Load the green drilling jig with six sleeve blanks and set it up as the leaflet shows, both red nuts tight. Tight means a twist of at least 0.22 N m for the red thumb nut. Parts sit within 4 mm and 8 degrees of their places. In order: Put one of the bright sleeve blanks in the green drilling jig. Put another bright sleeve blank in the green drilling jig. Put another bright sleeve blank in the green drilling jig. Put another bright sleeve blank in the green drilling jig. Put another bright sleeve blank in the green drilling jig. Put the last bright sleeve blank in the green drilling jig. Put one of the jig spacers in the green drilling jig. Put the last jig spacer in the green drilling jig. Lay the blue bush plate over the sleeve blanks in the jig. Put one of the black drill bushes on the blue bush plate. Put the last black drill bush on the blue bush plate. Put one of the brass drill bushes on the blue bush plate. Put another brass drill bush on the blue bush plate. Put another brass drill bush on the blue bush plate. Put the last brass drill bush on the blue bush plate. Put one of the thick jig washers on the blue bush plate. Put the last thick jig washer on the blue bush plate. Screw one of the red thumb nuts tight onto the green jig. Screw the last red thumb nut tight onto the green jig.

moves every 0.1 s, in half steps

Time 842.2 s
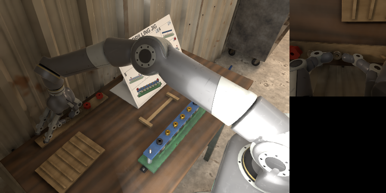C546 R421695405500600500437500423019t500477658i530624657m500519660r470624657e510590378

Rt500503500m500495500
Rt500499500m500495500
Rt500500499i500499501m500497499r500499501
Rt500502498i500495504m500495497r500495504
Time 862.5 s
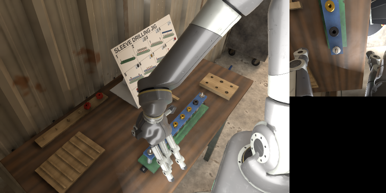C546 R511672356500600500565500424152t500408676i530623659m500589679r470625657e572526367

R496490505500502500500t500507499i500502498m500492499
R488472512500504500500t500512500m500489500
R478468522500508500500m500489499
R468476533498514501500t500509499m500490499
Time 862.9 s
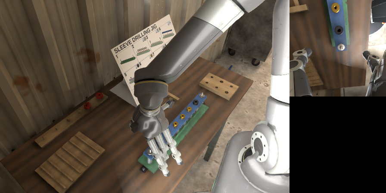C546 R507667360500600500561500421135t500419677i530622659m500578678r470625657e574525366

R460486543498516501500t500508499m500489499
R458494546498516501500t500507499m500488500
R458500544498516501500t500507499m500487500
R458504544498514501500t500507500m500487501
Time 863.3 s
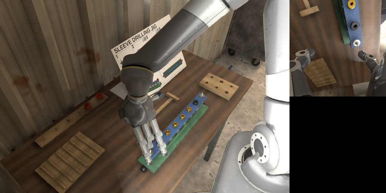C546 R497666369499600498551498414113t500427676i530622659m500563678r470625657e571529372

R458506546501514502500t500507500m500487500
R459506548501516502500t500508500m500488500
R460508545499516503500t500509500m500488500
R458508544499514503500t500510500m500488500
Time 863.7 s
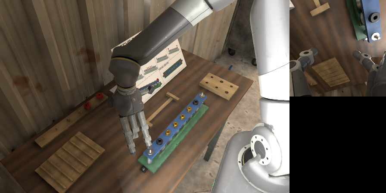C546 R488667380498600497540498408090t500435676i530622659m500549678r470625657e566534378

R460508545501514502500t500510500m500488500
R460508545501516502500t500510500m500488500
R460510545499516503500t500510500m500489500
R460510545499514503500t500510500m500495500
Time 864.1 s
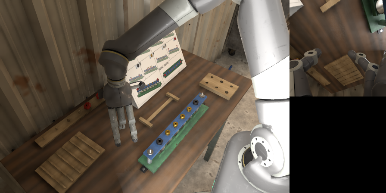C546 R478669390497600496529498404066t500446676i530622659m500535678r470625657e560541384

R460510545501514502500t500511500m500496500
R458510544501516502500t500512500m500498500e477532523
R458510544501516502500t500512500
R460510545499514503500t500512500
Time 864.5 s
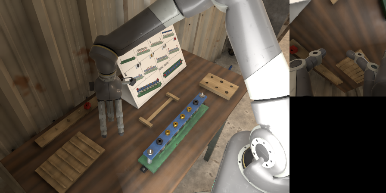C546 R469672400496600497517497402051t500459676i530622659m500533678r470625657e555548389

R460510545499514503500t500504499i500502498m500491498r500499501
R460510545501516502500t500503500i500503497m500499500r500500499
R460510545501514502500t500505499i500502498m500494499r500499500
R460510545501514502500t500503500i500504496m500504501r500501499
